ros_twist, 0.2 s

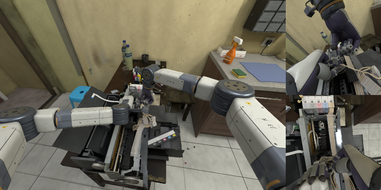R 596 32 940, -43 56 -71, 50 -50 -70, 0, tips 16 40 125, 16 53 126, 6 45 63, -11 43 56, -22 42 51. L 597 64 923, 34 -12 -93, -94 -5 -33, 0, tips 15 -35 124, 17 -55 126, 6 -44 71, -10 -40 63, -21 -39 56. Base. Camera 133 1 1450, 74 1 -68, 1 -100 0

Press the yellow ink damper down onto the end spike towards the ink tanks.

right_twist: {linear: {x: 0.000, y: 0.000, z: 0.000}, angular: {x: 0.00, y: 0.00, z: 0.00}}
right_gripper: {position: 0.000}
right_thumb: {thumb_x: 0.000, thumb_y: 0.000, thumb_z: 0.000}
right_index: {index_x: 0.000, index_y: 0.000, index_z: 0.000}
right_middle: {middle_x: 0.000, middle_y: 0.000, middle_z: 0.000}
right_ring: {ring_x: 0.000, ring_y: 0.000, ring_z: 0.000}
right_little: {little_x: 0.000, little_y: 0.000, little_z: 0.000}
left_twist: {linear: {x: 0.000, y: 0.000, z: 0.000}, angular: {x: 0.00, y: 0.00, z: 0.00}}
left_gripper: {position: 0.000}
left_thumb: {thumb_x: -0.003, thumb_y: 0.004, thumb_z: 0.005}
left_index: {index_x: -0.003, index_y: -0.004, index_z: 0.005}
left_middle: {middle_x: 0.000, middle_y: 0.000, middle_z: -0.005}
left_ring: {ring_x: 0.000, ring_y: 0.000, ring_z: -0.007}
left_little: {little_x: 0.001, little_y: -0.003, little_z: -0.007}
cmd_vel: {linear: {x: 0.000, y: 0.000}, angular: {z: 0.00}}
